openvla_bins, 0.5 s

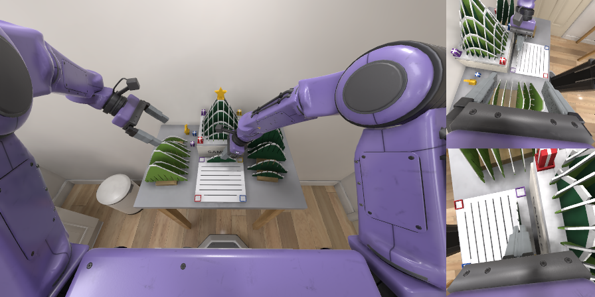R 5 32 654, -44 53 73, 0 -81 59, 2. L -210 -62 499, 65 45 62, -1 81 -58, 94. Base. Head 0 54. Camera 1502, 0 -58 -81

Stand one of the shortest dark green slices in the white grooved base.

126 130 130 128 128 128 0 128 128 128 128 128 128 255 128 128 128 128 128
